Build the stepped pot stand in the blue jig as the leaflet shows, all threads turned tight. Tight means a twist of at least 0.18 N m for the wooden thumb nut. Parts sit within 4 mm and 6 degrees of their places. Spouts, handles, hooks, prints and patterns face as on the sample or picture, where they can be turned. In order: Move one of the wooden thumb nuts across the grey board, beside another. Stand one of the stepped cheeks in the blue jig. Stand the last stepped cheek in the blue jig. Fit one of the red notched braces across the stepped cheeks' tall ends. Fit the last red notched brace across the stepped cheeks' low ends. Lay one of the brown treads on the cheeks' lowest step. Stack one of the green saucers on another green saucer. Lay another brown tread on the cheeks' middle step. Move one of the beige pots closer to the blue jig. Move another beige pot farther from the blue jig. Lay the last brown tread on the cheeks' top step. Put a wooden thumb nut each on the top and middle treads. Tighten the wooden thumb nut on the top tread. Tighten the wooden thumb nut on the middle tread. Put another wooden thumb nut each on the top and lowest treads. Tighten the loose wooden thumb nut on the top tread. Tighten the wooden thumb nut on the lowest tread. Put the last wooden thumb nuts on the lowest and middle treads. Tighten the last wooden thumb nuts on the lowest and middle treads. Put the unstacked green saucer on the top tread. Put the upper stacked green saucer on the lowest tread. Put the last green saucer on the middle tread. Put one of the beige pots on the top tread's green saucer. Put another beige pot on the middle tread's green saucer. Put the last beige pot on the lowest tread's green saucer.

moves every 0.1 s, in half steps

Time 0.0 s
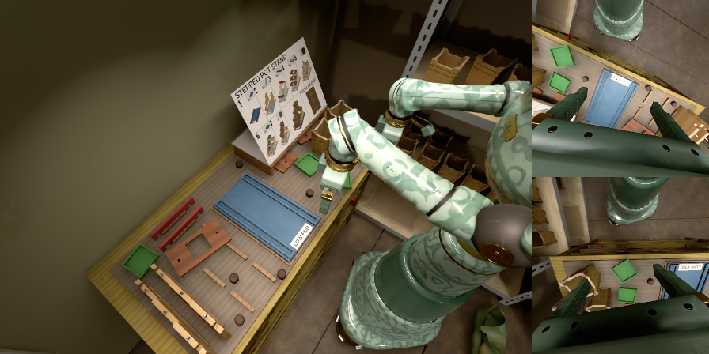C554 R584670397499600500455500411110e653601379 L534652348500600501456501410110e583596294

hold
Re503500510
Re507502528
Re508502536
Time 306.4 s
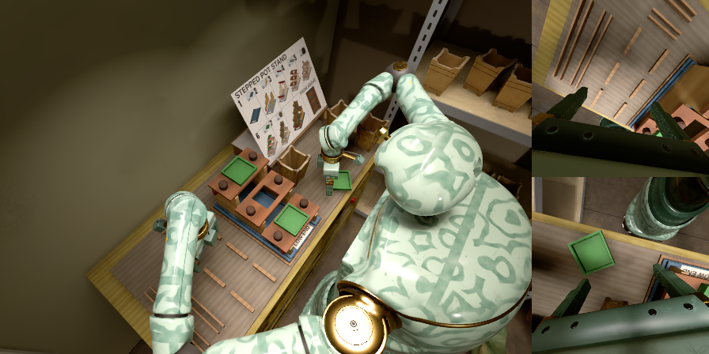C554 R551706396511599498482500402110e600635441 L451683324501600501530499595110e455647254

R563534561500476498500
R548542546502482498500
R531542530502488498500 L500500500
R513532513
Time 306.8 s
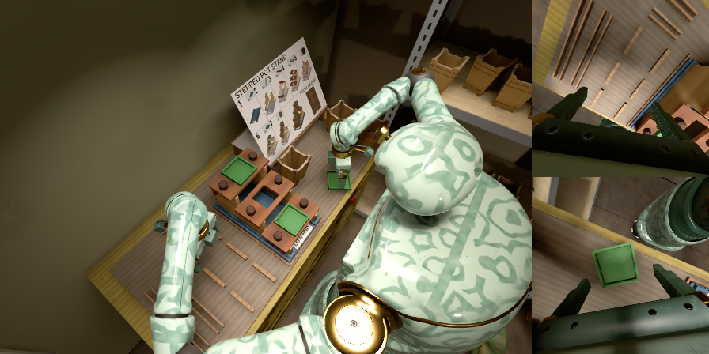C554 R561714406512599499496500400110e615640441 L451683324501600501530499595110e455647254

R506518504
hold
hold
hold
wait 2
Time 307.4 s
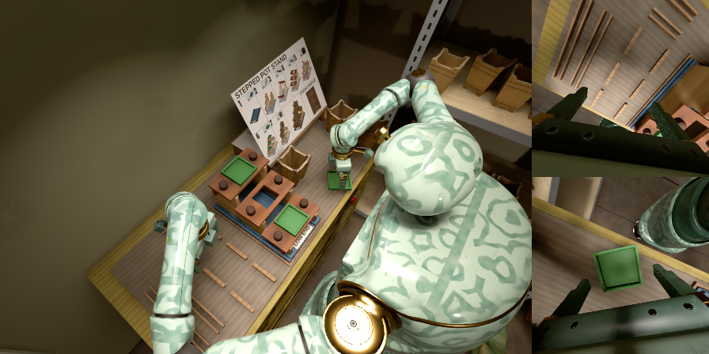C554 R561716406512599500496500400110e616641441 L451683324501600501530499595110e455647254

R500504500
R502510500
R504524502500502500500
R506534504500504500500
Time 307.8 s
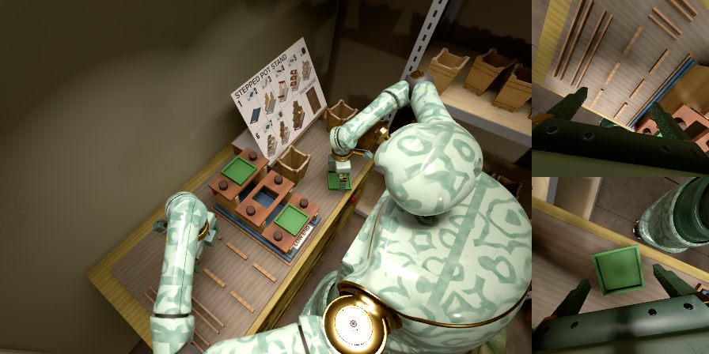C554 R562720407512599500495500400110e615643441 L451683324501600501530499595110e455647254

R506534502
R506530500
R504522498
R502512500
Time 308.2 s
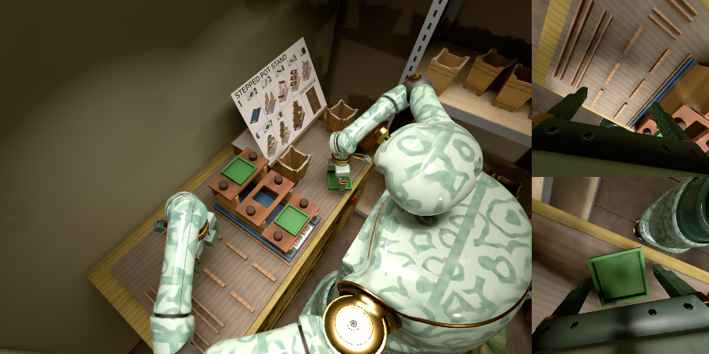C554 R563726407512599499495500400110e615646440 L451683324501600501530499595110e455647254

hold
hold
R500500498500500502460
R500500498500500502460
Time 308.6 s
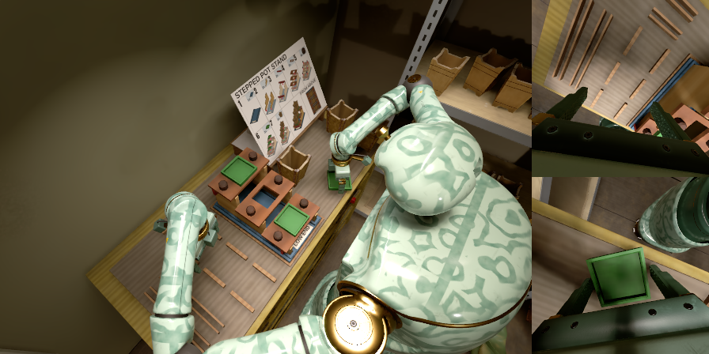C554 R563726407511599500495500400086e616646440 L451683324501600501530499595110e455647254

R502500500500502500460
R500498500500502500490
R500498500500500500490
R500498500500500500490
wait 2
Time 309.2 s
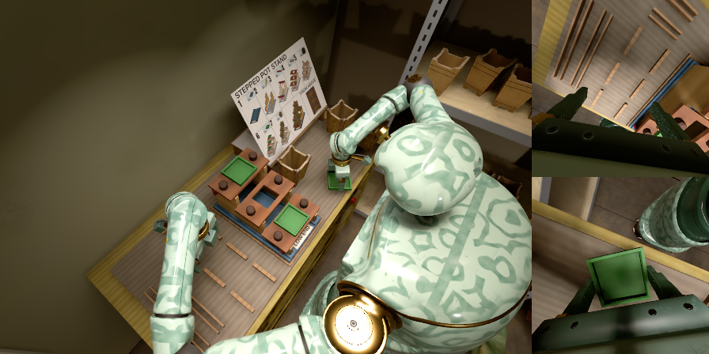C554 R563726407512599499494500400085e616646440 L451683324501600501530499595110e455647254

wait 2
R502492498
R502480498
R500456500
R498434500500504500500
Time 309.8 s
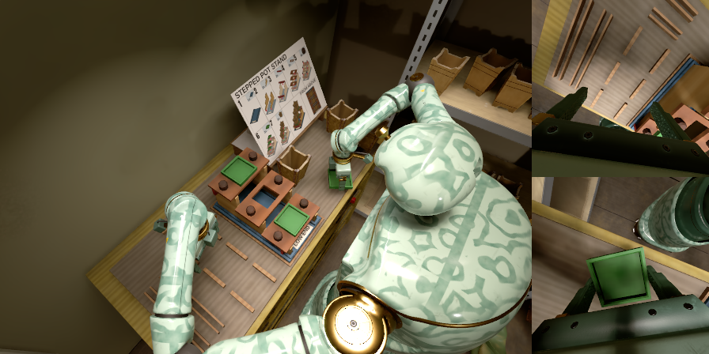C554 R563721407511599499494500400085e617644440 L451683324501600501530499595110e455647254

R496412498500510500500
R490400494500516500500
R475396487500520498500
R459402480500520498500
